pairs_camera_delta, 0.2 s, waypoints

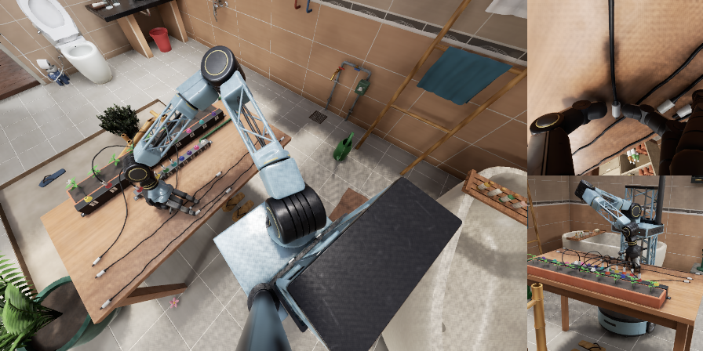R -448 158 852, 7 67 74, 100 0 -10, 22, tips 0 -24 157, 30 123 158, 0 20 159, -30 123 159. Base. Camera 829, 0 -49 -87

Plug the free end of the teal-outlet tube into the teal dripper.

position x=+2 y=+3 z=+5 rotation rx=+0.1 ry=+0.0 rz=+0.3 grip=+1 thumb thumb_x=+0 thumb_y=+1 thumb_z=+1 index index_x=+0 index_y=+1 index_z=-1 middle middle_x=+0 middle_y=+0 middle_z=+1 ring ring_x=+0 ring_y=+2 ring_z=-2 | base forward=+0 left=+0 turn_left=+0.0
